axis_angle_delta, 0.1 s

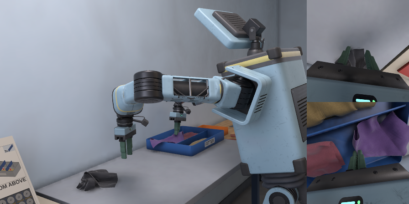R 608 -232 73, 0 21 -98, 3 98 21, 3. L 452 381 134, 0 0 -100, -29 96 0, 45. Base. Camera -456 1357 534, 61 -78 -14, -79 -61 -5

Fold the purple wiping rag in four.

right position: -0.1 -3.0 -1.3; rotation: 0.99 0.04 -0.15 0.4; gripper: 0.4
left position: 0.0 0.0 0.0
base: 0.0 0.0 0.0
